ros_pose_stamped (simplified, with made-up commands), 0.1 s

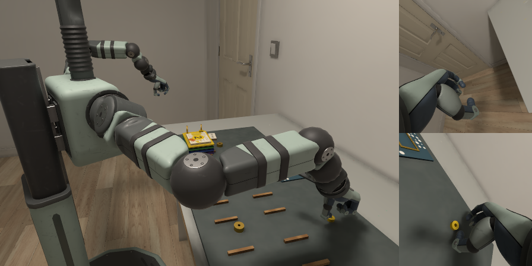R 438 -593 32, 1 0 -100, 97 -24 1, 17, tips 14 19 90, 14 60 92, 5 37 62, -8 34 55. L 502 370 136, 0 0 -100, -99 -17 0, 17, tips 14 -19 90, 14 -60 91, 6 -36 63, -8 -34 56. Base. Camera -121 -791 469, 55 74 -39, 80 -60 -2
right_pose: {position: {x: 0.4385, y: -0.5935, z: 0.0320}, orientation: {x: 0.787, y: 0.617, z: 0.005, w: 0.002}}
right_gripper: {position: 0.0171}
right_thumb: {thumb_x: 0.0137, thumb_y: 0.0187, thumb_z: 0.0904}
right_index: {index_x: 0.0139, index_y: 0.0600, index_z: 0.0916}
right_middle: {middle_x: 0.0055, middle_y: 0.0367, middle_z: 0.0624}
right_ring: {ring_x: -0.0083, ring_y: 0.0337, ring_z: 0.0554}
left_pose: {position: {x: 0.5016, y: 0.3703, z: 0.1358}, orientation: {x: -0.765, y: 0.644, z: 0.001, w: 0.001}}
left_gripper: {position: 0.0173}
left_thumb: {thumb_x: 0.0139, thumb_y: -0.0185, thumb_z: 0.0901}
left_index: {index_x: 0.0138, index_y: -0.0605, index_z: 0.0914}
left_middle: {middle_x: 0.0057, middle_y: -0.0365, middle_z: 0.0628}
left_ring: {ring_x: -0.0082, ring_y: -0.0338, ring_z: 0.0556}
base: {forward: 0.0000, left: 0.0000, turn_left: 0.000}

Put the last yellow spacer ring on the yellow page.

right_pose: {position: {x: 0.4389, y: -0.5920, z: 0.0329}, orientation: {x: 0.787, y: 0.617, z: 0.005, w: 0.002}}
right_gripper: {position: 0.0172}
right_thumb: {thumb_x: 0.0135, thumb_y: 0.0192, thumb_z: 0.0904}
right_index: {index_x: 0.0140, index_y: 0.0601, index_z: 0.0915}
right_middle: {middle_x: 0.0055, middle_y: 0.0362, middle_z: 0.0630}
right_ring: {ring_x: -0.0083, ring_y: 0.0337, ring_z: 0.0555}
left_pose: {position: {x: 0.5016, y: 0.3702, z: 0.1359}, orientation: {x: -0.765, y: 0.644, z: 0.000, w: 0.000}}
left_gripper: {position: 0.0177}
left_thumb: {thumb_x: 0.0139, thumb_y: -0.0183, thumb_z: 0.0901}
left_index: {index_x: 0.0136, index_y: -0.0605, index_z: 0.0913}
left_ring: {ring_x: -0.0083, ring_y: -0.0338, ring_z: 0.0560}
base: {forward: 0.0000, left: 0.0001, turn_left: 0.000}
